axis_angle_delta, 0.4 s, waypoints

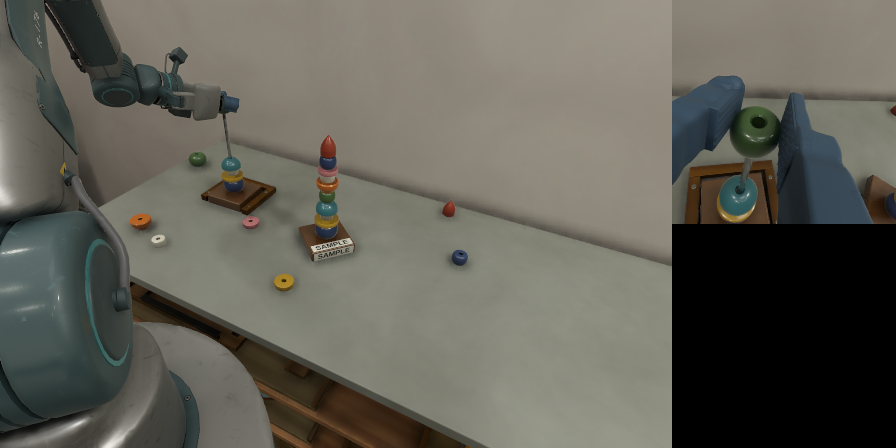R 667 333 1038, 86 -32 -39, -35 -94 0, 31. Base. Camera -17 -240 1352, 73 32 -60, 42 -90 4

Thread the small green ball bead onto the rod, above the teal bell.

position: 0.0 0.0 -5.5; rotation: 0.89 -0.41 0.19 0.1; gripper: 0.0
base: 0.0 0.0 0.0
